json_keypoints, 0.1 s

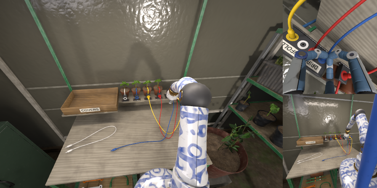R 693 -175 198, 52 -18 -83, -3 97 -22, 0, tips 0 -13 133, 6 1 133, -3 1 134. Base. Camera 26 141 794, 78 -8 -62, -10 -99 0
{"arm": {"points": [630.4, -153.9, 297.7, 693.5, -184.7, 199.9, 692.9, -165.2, 195.4], "thumb": [0.0, -13.5, 133.1], "index": [5.7, 0.7, 133.5], "middle": [-2.9, 1.3, 133.7]}, "base": [0.0, 0.0, 0.000]}

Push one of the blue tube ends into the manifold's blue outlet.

{"arm": {"points": [631.1, -153.1, 300.7, 694.9, -198.0, 206.3, 693.2, -150.3, 195.2], "thumb": [0.0, 9.1, 112.2], "index": [-25.2, -15.0, 95.9], "middle": [26.6, -14.8, 95.2]}, "base": [-0.2, 0.0, 0.000]}
